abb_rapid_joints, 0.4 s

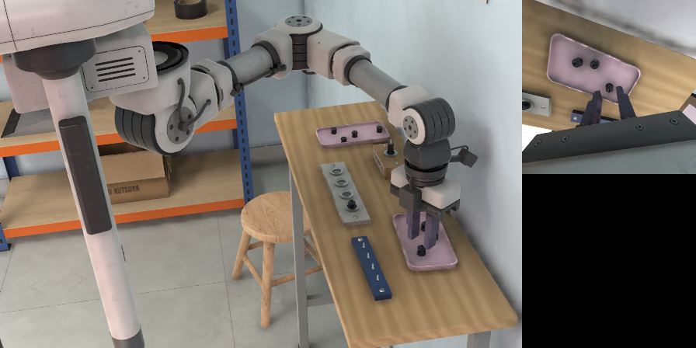R joints -35 92 94 117 90 86 78, 638 -177 843, 0 0 -100, 33 -94 0, 27. Torso joints 601. Base. Camera 120 -1015 1579, 23 82 -52, 95 -31 -7
MoveAbsJ [-34.6,92.0,93.6,117.3,90.1,85.7,78.1], vmax, fine, tool0;
g_MoveTo 26.7;
Set_torso [601.1];
Set_base [0.0,0.0,0.0];

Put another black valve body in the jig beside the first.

MoveAbsJ [-34.5,90.1,95.3,117.1,92.5,85.0,78.0], vmax, fine, tool0;
